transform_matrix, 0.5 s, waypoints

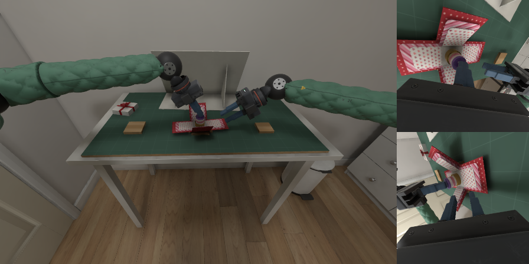R 644 -119 82, -1 82 -57, 1 -57 -82, 30. L 662 -17 88, 1 -50 -87, 1 -87 50, 0. Base. Head -1 39. Camera 146 -3 412, 77 -1 -63, -1 -100 0
right matrix: 1.000 0.007 -0.011 0.644 0.013 -0.572 0.820 -0.119 0.000 -0.820 -0.572 0.082; gripper: 0.030
left matrix: 1.000 0.012 0.010 0.662 0.015 -0.867 -0.498 -0.017 0.002 0.499 -0.867 0.088; gripper: 0.000
base: 0.000 0.000 0.000
head: -0.015 0.679

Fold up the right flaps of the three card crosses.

right matrix: 1.000 0.009 -0.001 0.663 0.006 -0.572 0.820 -0.147 0.007 -0.820 -0.572 0.042
left matrix: 1.000 0.012 0.008 0.662 0.015 -0.867 -0.498 -0.017 0.001 0.498 -0.867 0.086; gripper: 0.001
base: 0.000 0.000 -0.001
